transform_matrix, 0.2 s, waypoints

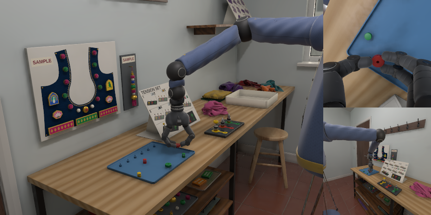R 745 -119 41, 0 0 -100, 79 61 0, 17, tips 0 -21 158, 15 18 160, -15 18 160. Camera 3 915 581, 61 -75 -26, -78 -62 -4
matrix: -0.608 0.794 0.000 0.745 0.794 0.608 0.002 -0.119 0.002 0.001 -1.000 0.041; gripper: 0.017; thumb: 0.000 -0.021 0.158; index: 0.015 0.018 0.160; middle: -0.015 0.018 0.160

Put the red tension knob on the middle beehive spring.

matrix: -0.765 0.644 -0.007 0.744 0.644 0.765 -0.004 -0.137 0.003 -0.007 -1.000 0.070; gripper: 0.002; thumb: 0.000 -0.017 0.157; index: 0.015 0.016 0.159; middle: -0.015 0.016 0.159
